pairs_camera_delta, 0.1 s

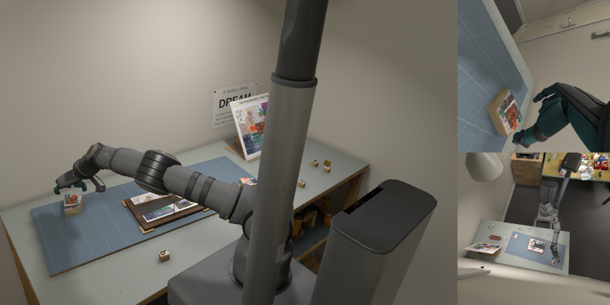R -515 126 1080, -24 50 84, -94 10 -33, 44, tips 13 1 104, 13 78 105, 5 36 62. Base. Camera 738, 7 -88 -46

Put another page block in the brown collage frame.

position x=-2 y=+8 z=+6 grip=-1 thumb thumb_x=+0 thumb_y=+1 thumb_z=+0 index index_x=+0 index_y=+0 index_z=+0 middle middle_x=+0 middle_y=+0 middle_z=-1 | base forward=+0 left=+0 turn_left=+0.0
